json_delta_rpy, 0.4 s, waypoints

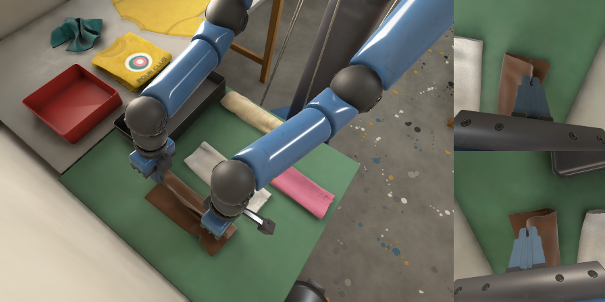R 670 -90 876, 18 1 -98, -98 -5 -18, 2. L 662 119 876, 18 1 -98, 98 5 18, 2. Base. Camera 750 210 1503, -36 -30 -88, -66 75 1

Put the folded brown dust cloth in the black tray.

{"right": {"position": {"x": 23.1, "y": 1.1, "z": -18.1}, "rotation": {"roll": -0.1, "pitch": -3.1, "yaw": 0.1}, "grip": 0.04}, "left": {"position": {"x": 22.4, "y": 1.2, "z": -18.1}, "rotation": {"roll": 0.0, "pitch": -3.6, "yaw": 0.0}, "grip": 0.04}}
